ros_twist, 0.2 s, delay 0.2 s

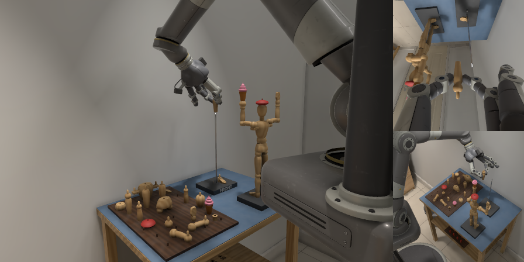R 647 31 383, 16 -67 -72, 98 20 3, 15, tips 0 -22 175, 30 101 174, 0 17 178, -30 95 176. Camera -278 472 454, 91 -36 -19, -37 -93 -3

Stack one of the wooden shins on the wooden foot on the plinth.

twist: {linear: {x: 0.138, y: -0.063, z: -0.078}, angular: {x: 0.00, y: 0.00, z: 0.00}}
gripper: {position: 0.000}
thumb: {thumb_x: 0.000, thumb_y: 0.000, thumb_z: 0.000}
index: {index_x: 0.000, index_y: 0.000, index_z: 0.000}
middle: {middle_x: 0.000, middle_y: 0.000, middle_z: 0.000}
ring: {ring_x: 0.000, ring_y: 0.000, ring_z: 0.000}
